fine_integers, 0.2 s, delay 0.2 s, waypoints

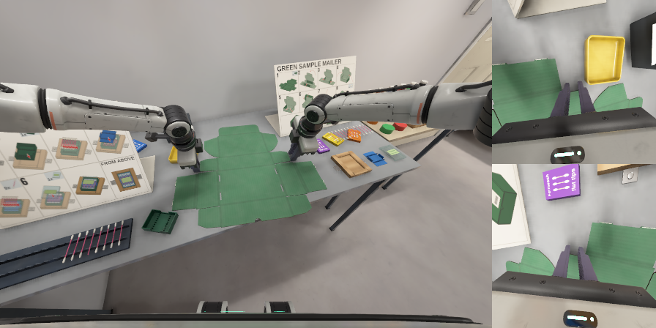R 626 -191 19, 29 2 -96, -95 -11 -29, 20. L 567 192 18, 28 8 -96, 94 18 29, 20. Base. Head 0 48. Camera 149 0 494, 67 0 -74, 0 -100 0
62644,-19129,1887,-21798,19375,-2995,1994,56748,19211,1810,18826,22733,3559,1994,0,0,0,-3,8365

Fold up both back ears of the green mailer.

62321,-18118,3253,-21628,19618,-2662,2000,56907,18282,3255,18617,22955,3118,2000,-75,0,-1,-7,8362
